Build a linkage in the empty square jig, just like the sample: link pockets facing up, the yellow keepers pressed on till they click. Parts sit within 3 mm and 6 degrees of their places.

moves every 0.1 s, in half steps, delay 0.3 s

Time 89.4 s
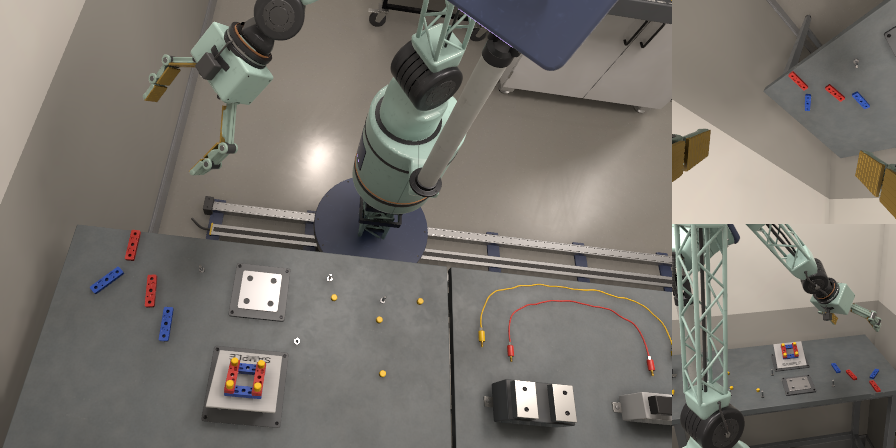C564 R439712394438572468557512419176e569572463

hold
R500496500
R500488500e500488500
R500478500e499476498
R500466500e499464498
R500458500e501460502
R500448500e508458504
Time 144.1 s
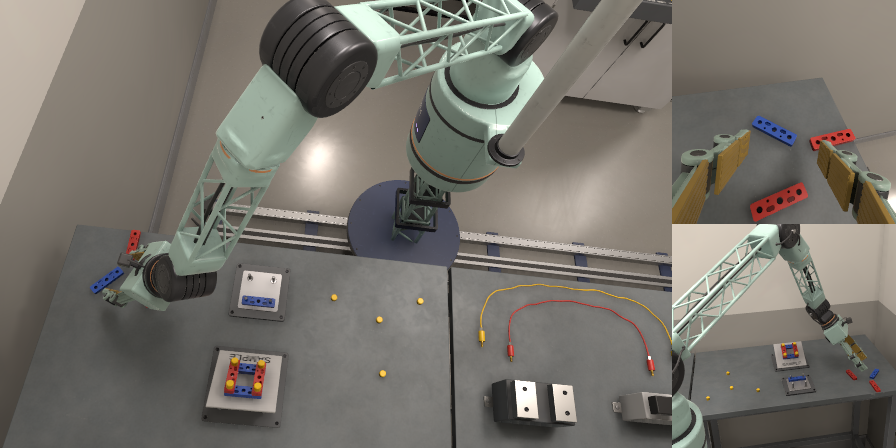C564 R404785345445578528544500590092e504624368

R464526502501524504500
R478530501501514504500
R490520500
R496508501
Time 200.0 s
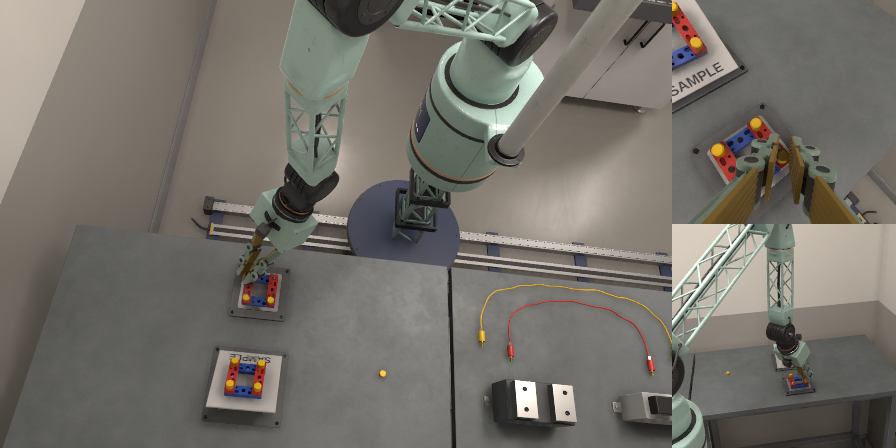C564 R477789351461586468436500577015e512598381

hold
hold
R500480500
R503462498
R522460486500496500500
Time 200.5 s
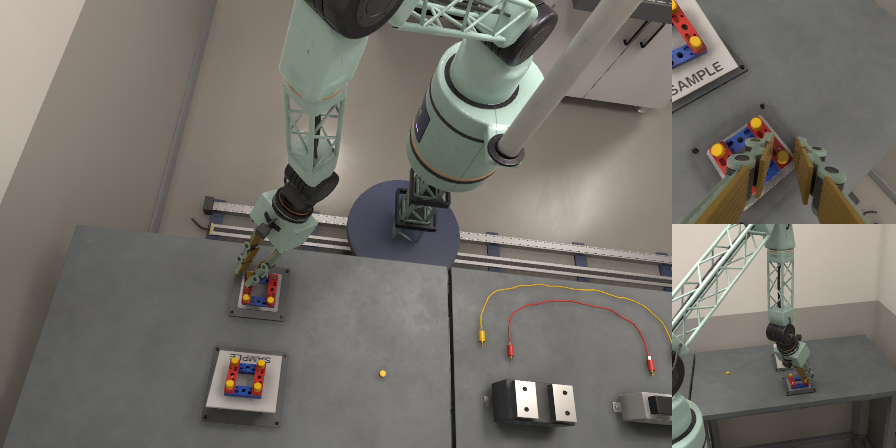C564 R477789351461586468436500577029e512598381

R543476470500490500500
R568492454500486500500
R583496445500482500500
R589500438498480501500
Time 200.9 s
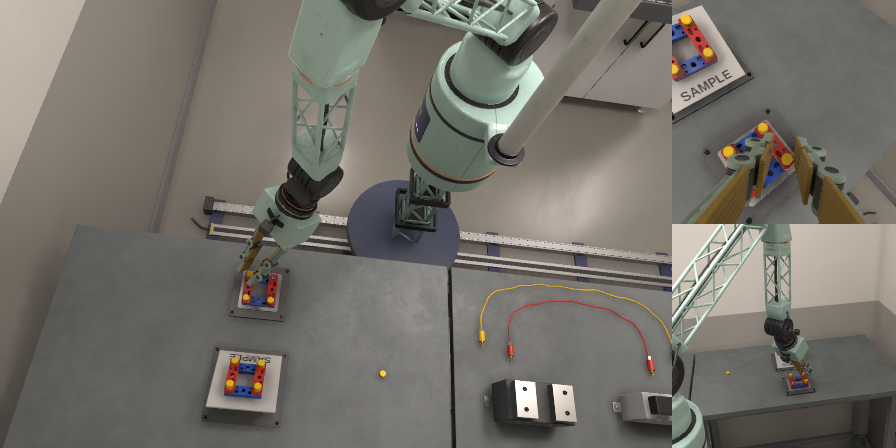C564 R479782349462586467435500576029e516592382

R590504437497480500500
R591506439497480500500
R590506437497480500500
R591506439499478498500
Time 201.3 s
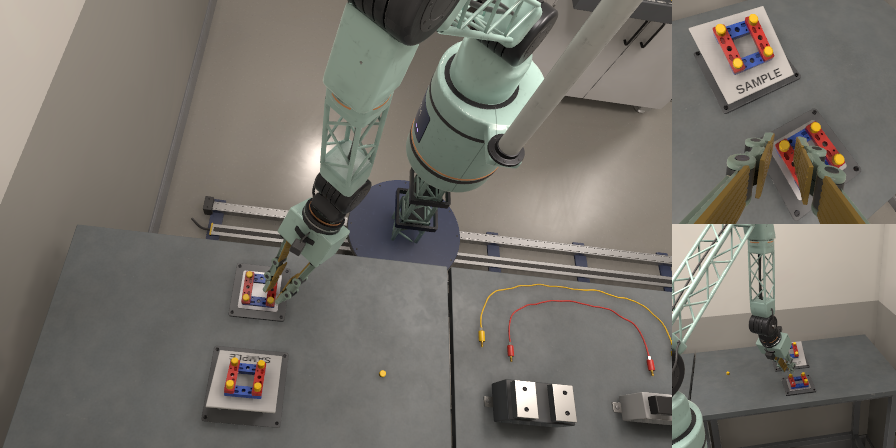C564 R497782337465586462425499567029e527591372

R591504439499478498500
R591504439496478498500
R590506437496480498500
R590506440499480498500
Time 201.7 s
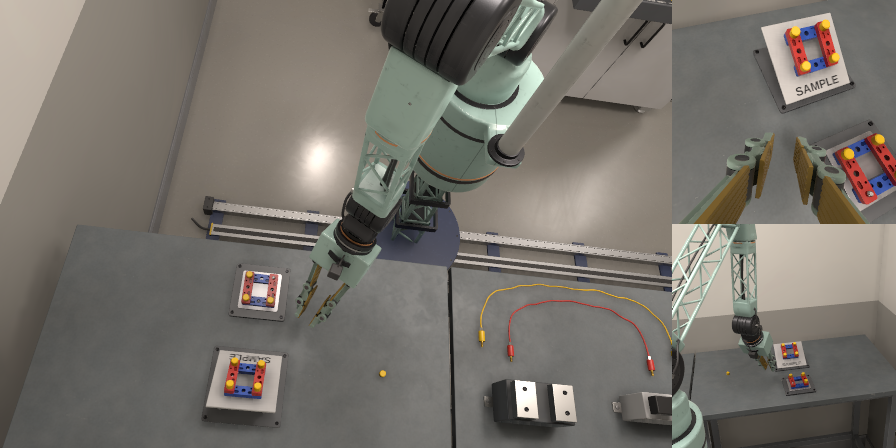C564 R517783324470585457417499555029e539593360

R591506439499478498500
R591506439496478498500
R589510438496478498500
R584516442498480497500
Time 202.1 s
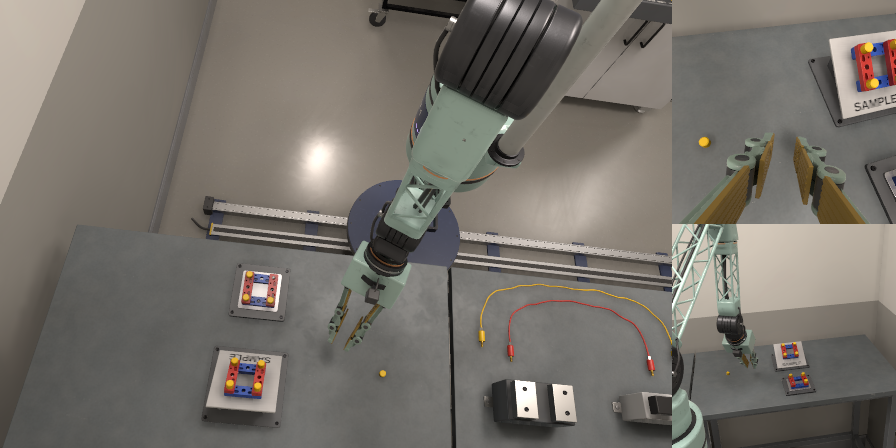C564 R537784310476585453410499543029e554594350

R574524449498482497500
R550532467498488497500
R525532484499492498500
R508520494
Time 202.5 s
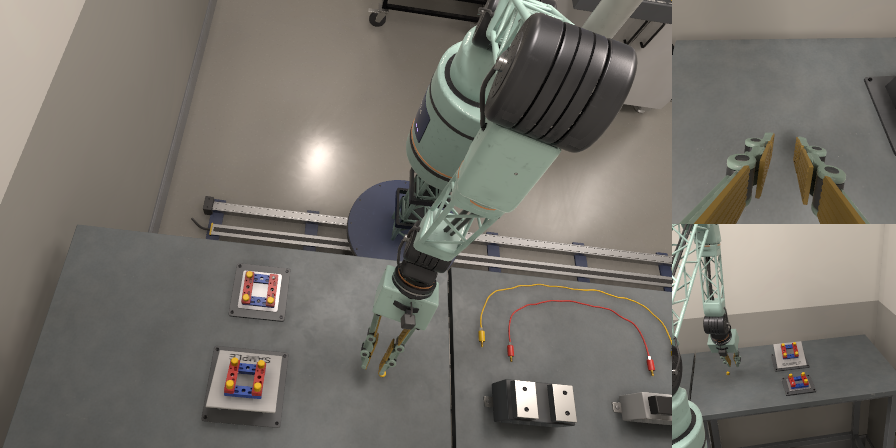C564 R556787298483584449404499530029e568597341

hold
hold
R498502501499500498500
hold
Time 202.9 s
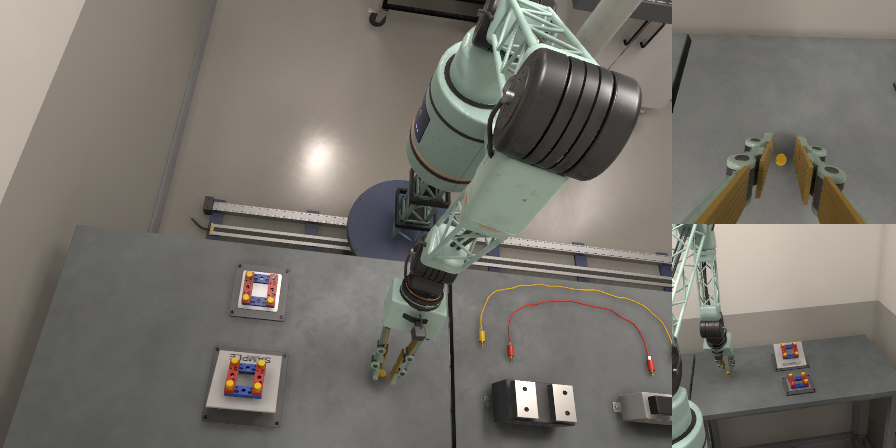C564 R561792294486584448403499525029e572602336

R500500500
R500500500
R500508500
R500518500
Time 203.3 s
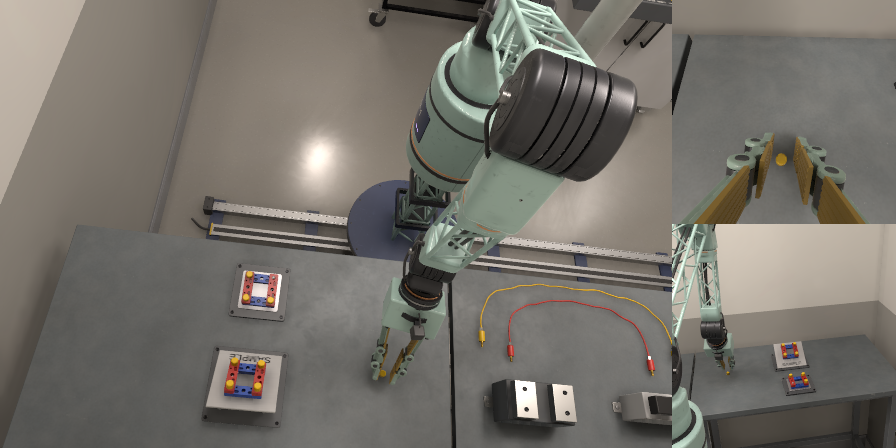C564 R561792294487584448403500525029e571603336

R500522500
R500520500
R500516500
R500510500
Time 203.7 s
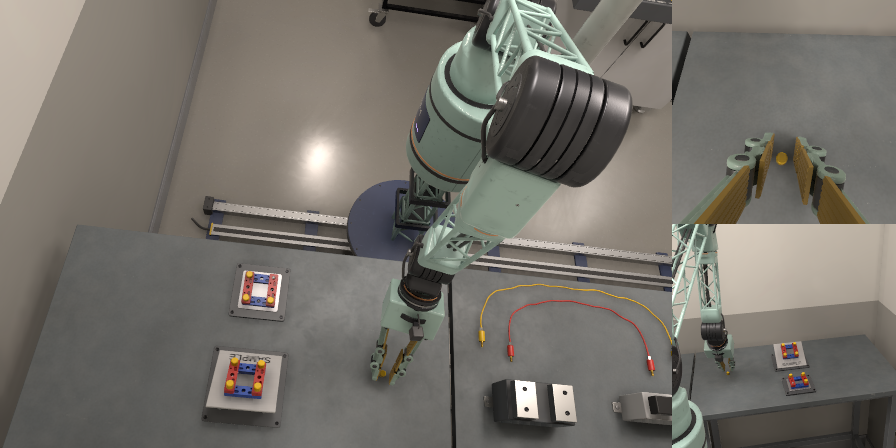C564 R561795294487584448403500525029e571605335

R500504500
hold
R500500500500500500471
hold
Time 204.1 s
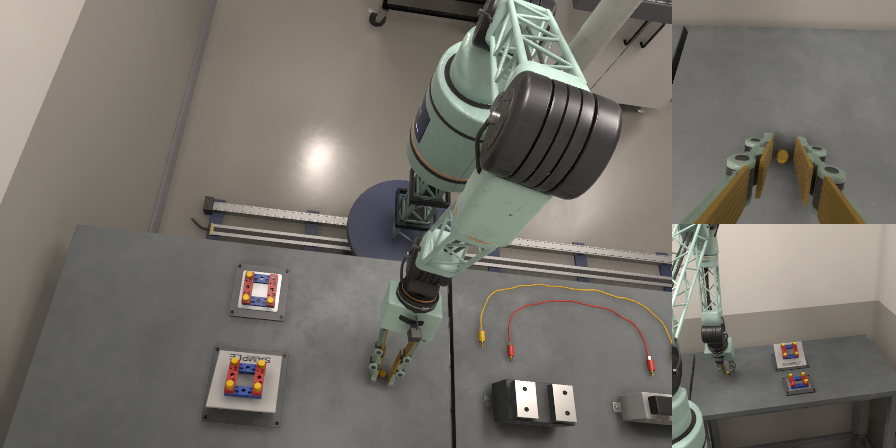C564 R561798294487584448403500525029e570608333

hold
hold
hold
hold
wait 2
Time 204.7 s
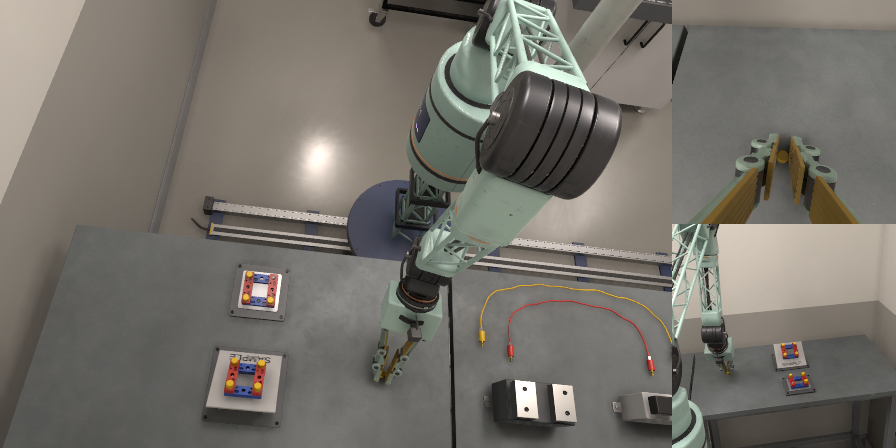C564 R561798294487584448403500525015e570608333

R497480502
R490460507500502500500
R472448526500506500500
R450450540500512500500
R433462553500516500500
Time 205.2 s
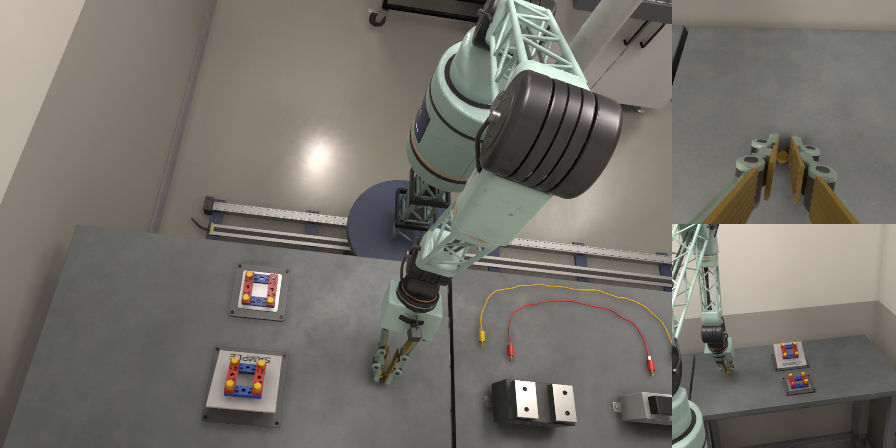C564 R561796294487584447403500525015e570607334

R424476562500518500500
R420488563500520500500
R418494564501520502500
R418496564501520502500
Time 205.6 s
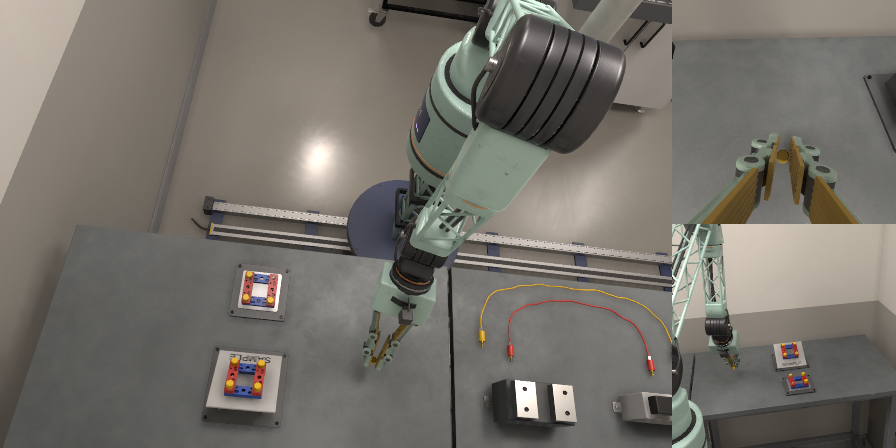C564 R551786302483584448405501532015e564597343

R419496566501520502500
R419496566502520503500
R419496566502522503500
R418496564501522502500
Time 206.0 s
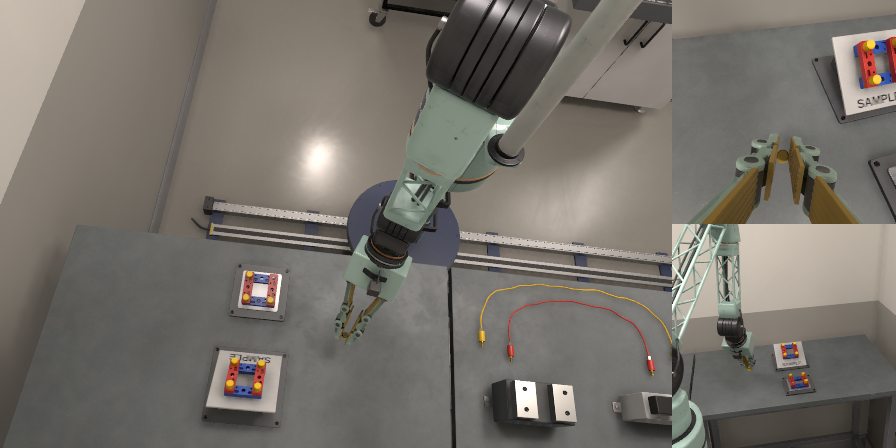C564 R534784316477584451411502545015e550595351

R419496566501520502500
R421496565501520502500
R423498563502520503500
R426500561502520503500
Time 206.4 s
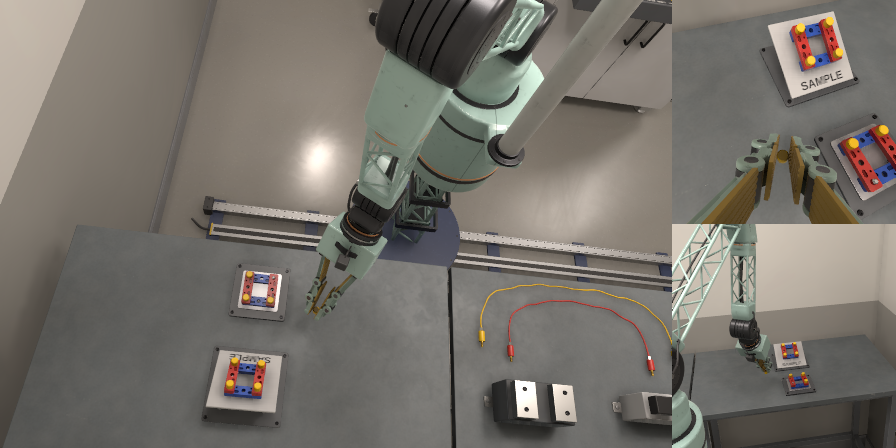C564 R516783330470584455418501558015e536594361

R432502556501518502500
R450508540501514502500
R470514523503510500500
R486510508
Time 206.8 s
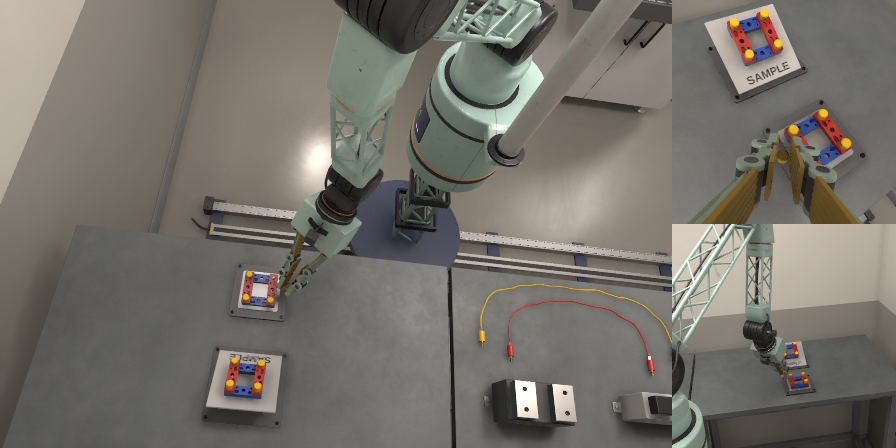C564 R500782344464584459427501568015e524593372

hold
R500500500
R502500499501500502500
hold
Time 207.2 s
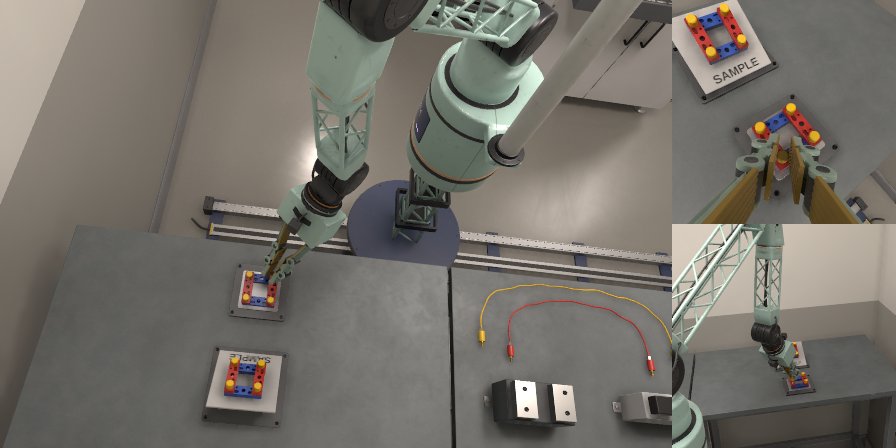C564 R492784350461584463432501573015e519595377

hold
R498508501
R498516501
R500516500
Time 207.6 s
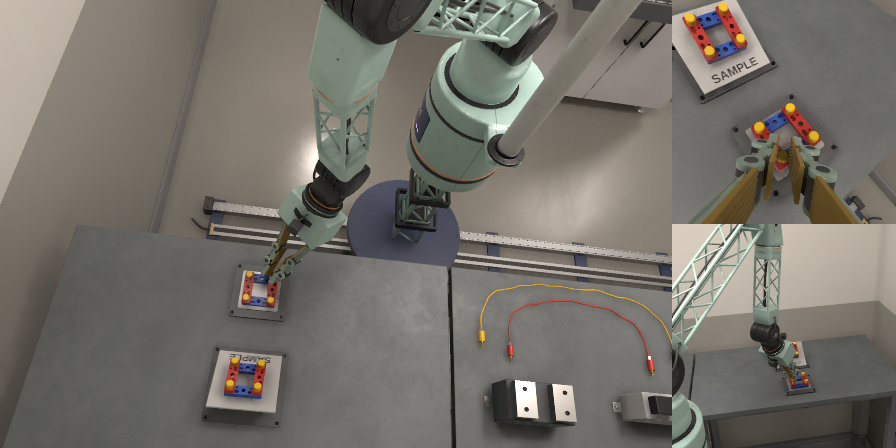C564 R492784350461584463432500573015e519595376

R500514500498500501500
R501514502
R500516500
R500516500
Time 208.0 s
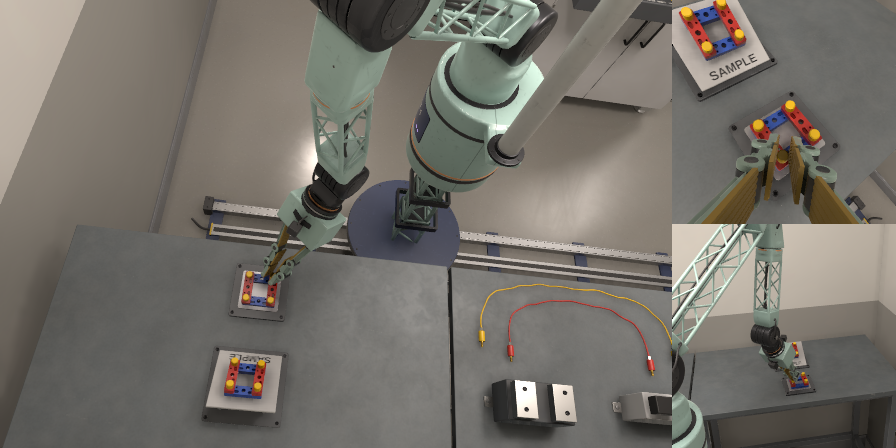C564 R492786350461584463432500573015e518598375

R500516500
R500518500
R500520500
R500522500
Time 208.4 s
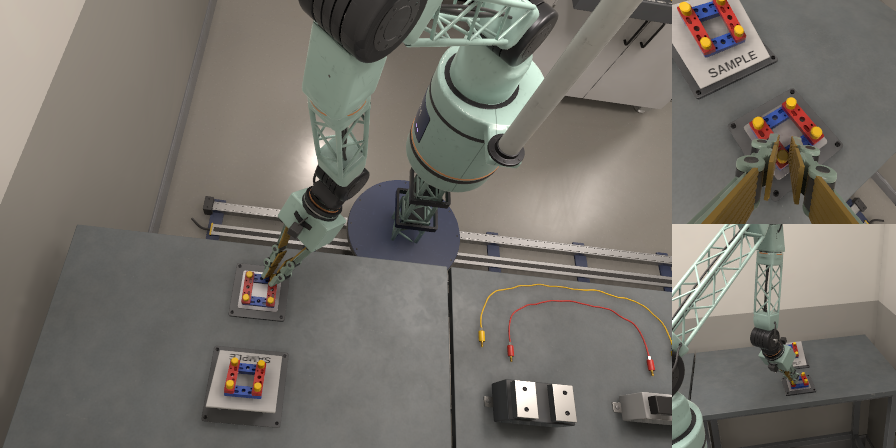C564 R492789350460584462432500573015e516601373

R498520501
R499512498
R499502498
R500498500
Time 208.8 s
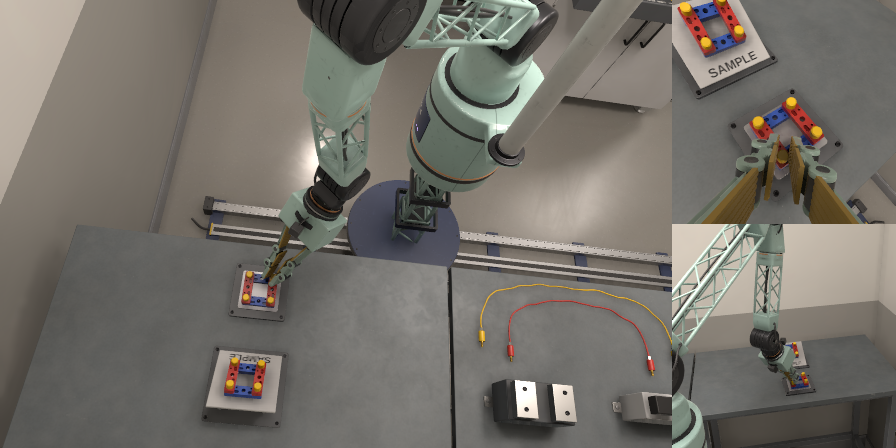C564 R492789350459583462432500573015e516601373

R500494500
hold
hold
hold
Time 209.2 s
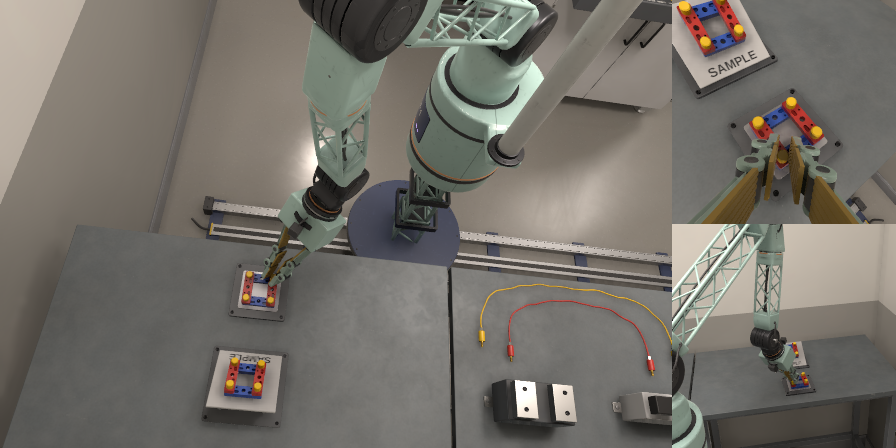C564 R492789350460584463432500573015e517600373

hold
R500502500
R500504500500500500514
R500504500
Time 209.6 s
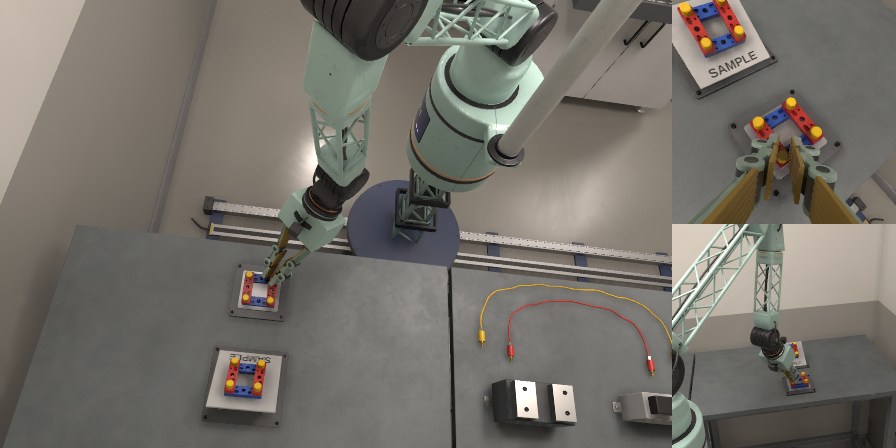C564 R492788350460584463432500573015e517600374

hold
hold
hold
hold
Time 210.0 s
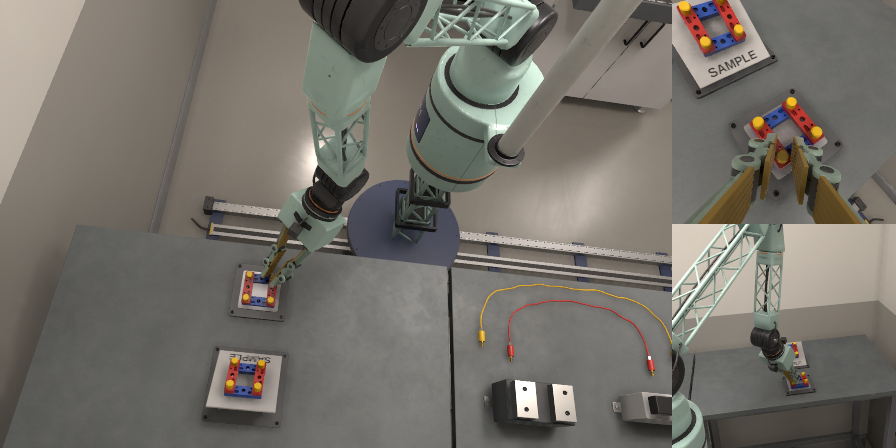C564 R492789350460584463432500573028e517600373

R500478500
R501452502500500500540
R509426508500500500540
R518414517500500500540
R529416528502500499540
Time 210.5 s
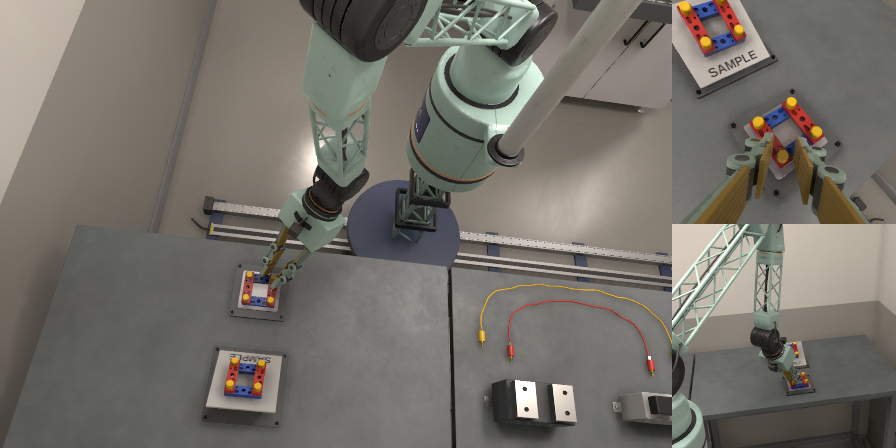C564 R492787350460584463432500573029e517599374

R537424535502500499540
R533446530500500500540
R524466522500500500534
R511486512
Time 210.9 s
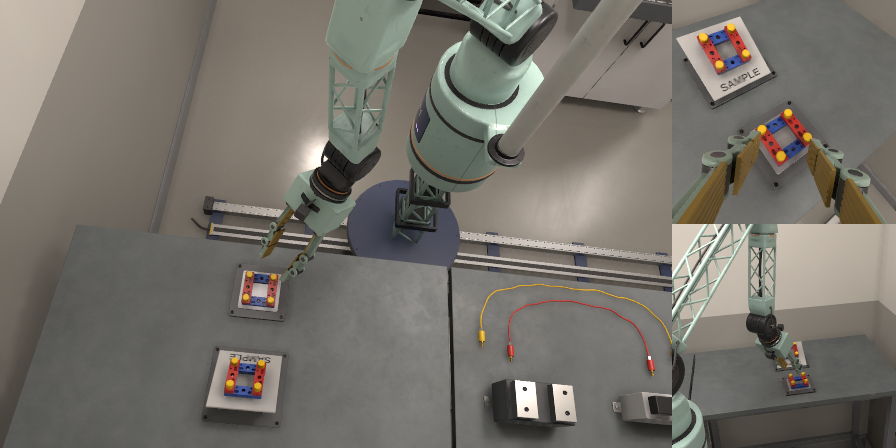C564 R496770354460584463432500573072e527581383

hold
hold
hold
hold
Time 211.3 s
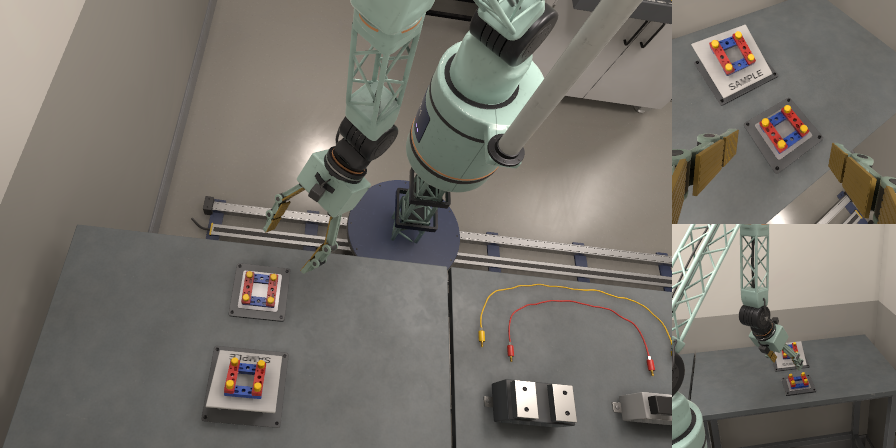C564 R501761359460584463432500573120e533572388

hold
hold
hold
hold
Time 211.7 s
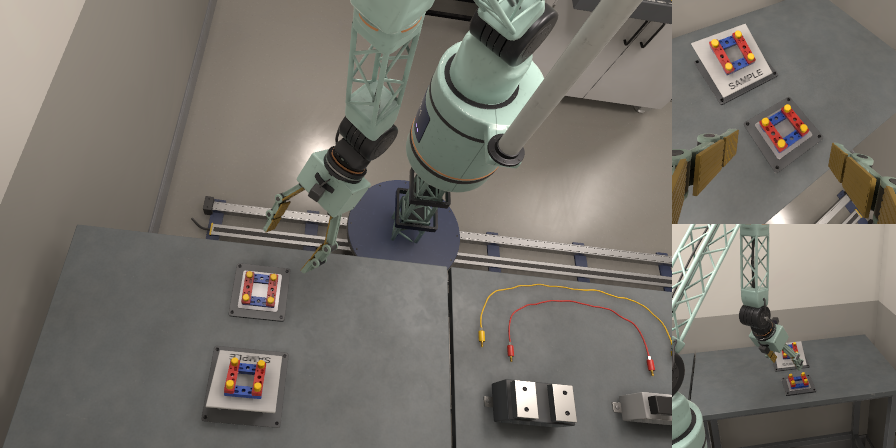C564 R501761359460584463432500573120e533573388

hold
hold
hold
hold
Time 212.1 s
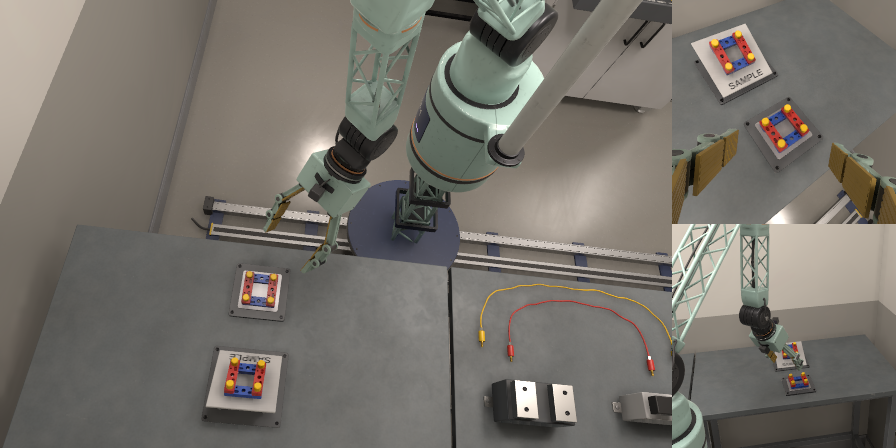C564 R501761359460584463432500573120e533572388

done
